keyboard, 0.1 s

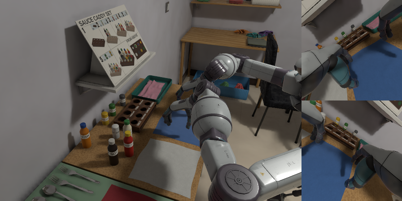R 215 691 1064, -1 100 0, -92 -1 40, 74, tips 21 11 154, 30 105 155, 6 105 155. L 142 696 888, 0 100 0, 92 1 -38, 74, tips 21 -10 153, 30 -105 154, 6 -105 154. Base. Camera 768, 0 53 85, 100 0 0

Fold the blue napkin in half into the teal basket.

R> f11 s4 L> f9 s4
